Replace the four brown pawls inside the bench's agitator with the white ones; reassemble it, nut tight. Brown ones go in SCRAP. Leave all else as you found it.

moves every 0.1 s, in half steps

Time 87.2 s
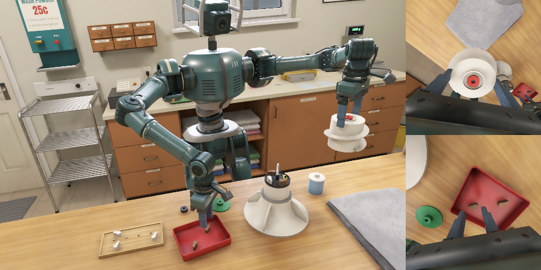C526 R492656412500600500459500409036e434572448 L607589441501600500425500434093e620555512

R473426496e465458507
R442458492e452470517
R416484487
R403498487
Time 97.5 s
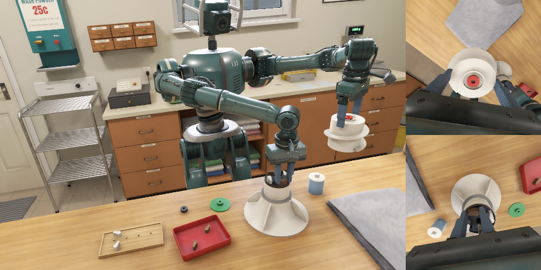C526 R555631423500600500402500481027e487562454 L607589441501600500425500434093e620555512

R500500500
hold
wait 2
R500468500
R500434500
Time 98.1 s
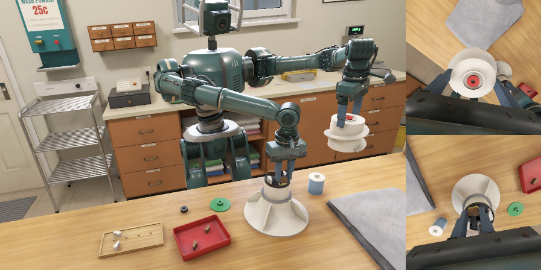C526 R555626423500600500402500481026e487560454 L607589441501600500425500434093e620555512

R498410500
R490408499500496500500
R465432493500488500500
R438466486500478500500
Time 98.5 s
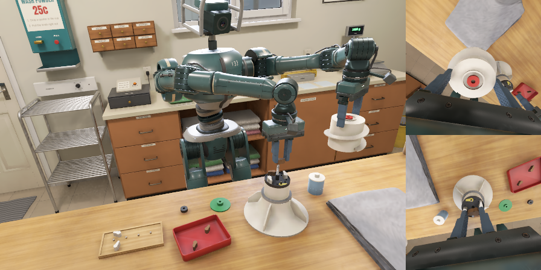C526 R550610422500600500403500475026e483551453 L607589441501600500425500434093e620554512

R412492480500470500500
R400506477502466502500
R396514478502464502500
R398518478502462500500
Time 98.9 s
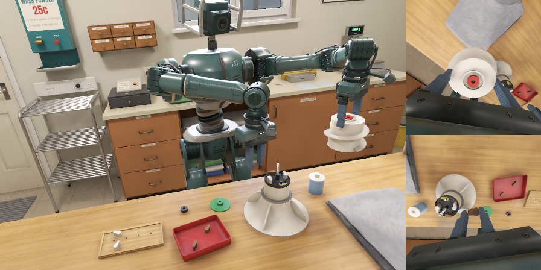C526 R529611417500600500413500451026e463549448 L607589441501600500425500434093e620555512

R398526478500462500500
R400534479500462500500
R407546480502462500500e424516502
R413554482502464500500
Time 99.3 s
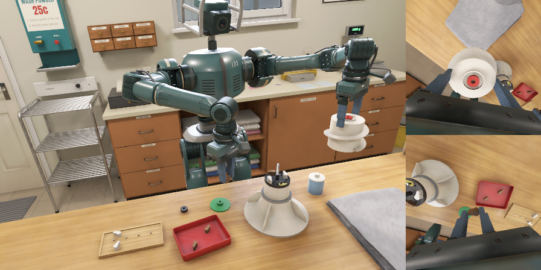C526 R508620412500600500431500428026e443552447 L607589441501600500425500434093e620555512

R417562483500464500500
R419568483500462502500
R421570483502464502500
R423570482502464500500
